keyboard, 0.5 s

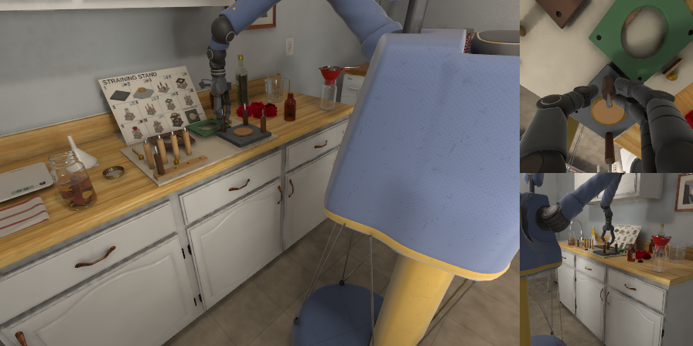R -176 412 1162, -1 100 0, 16 0 99, 25, tips 0 -25 177, 15 23 178, -15 23 178. Base. Camera 1426, -1 52 86, 100 2 0

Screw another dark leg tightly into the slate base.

> r1 x12 thumb 0 7 0 index 0 -5 0 middle 0 -5 0
